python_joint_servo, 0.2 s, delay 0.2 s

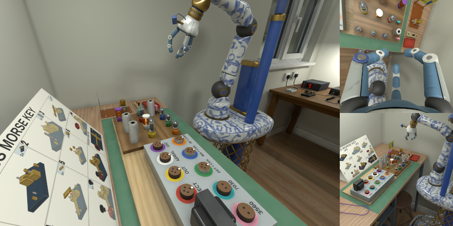R joints 21 -17 32 91 -13 89 112, 378 31 377, 31 -32 -89, -26 -93 25, 39, tips 0 -28 146, 23 14 146, -24 14 146. Torso joints 576. Base. Camera 698 700 434, -36 -82 -44, -92 39 1
arm.servo_j([0.373, -0.298, 0.563, 1.582, -0.229, 1.554, 1.954])
arm.gripper.move(0.039)
arm.move_thumb(0.000, -0.028, 0.146)
arm.move_index(0.023, 0.014, 0.146)
arm.move_middle(-0.024, 0.014, 0.146)
torso.move(0.576)
base.move(0.000, 0.000, 0.000)

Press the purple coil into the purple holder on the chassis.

arm.servo_j([0.053, -0.270, 0.298, 1.622, -0.044, 1.388, 2.196])
arm.gripper.move(0.040)
arm.move_thumb(0.000, -0.029, 0.146)
arm.move_index(0.024, 0.014, 0.146)
